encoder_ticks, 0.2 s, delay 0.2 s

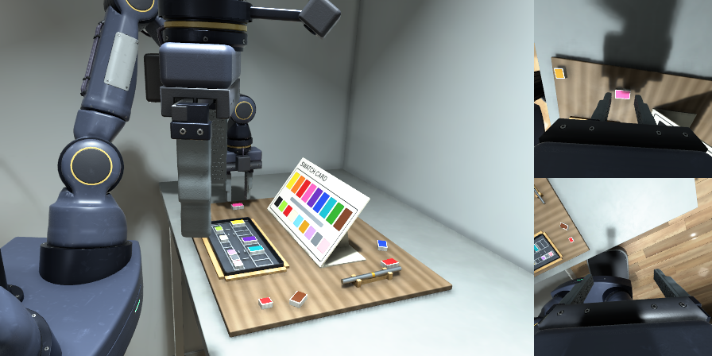R joints -37 -2 -14 97 -19 93 23, 340 -200 288, 0 0 -100, 0 -100 0, 110. L joints 23 10 -12 113 -20 47 91, 329 423 49, 0 0 -100, 92 39 0, 41. Torso joints 429. Base. Camera 385 -518 406, 2 95 -31, 100 -1 4
1632,2030,1890,3147,1834,3105,2311,110,2307,2163,1915,3336,1818,2582,3087,41,429,0,0,2048

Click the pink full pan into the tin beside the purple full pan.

1632,2030,1890,3147,1834,3105,2311,110,2314,2190,1909,3349,1816,2541,3094,41,429,0,0,2048
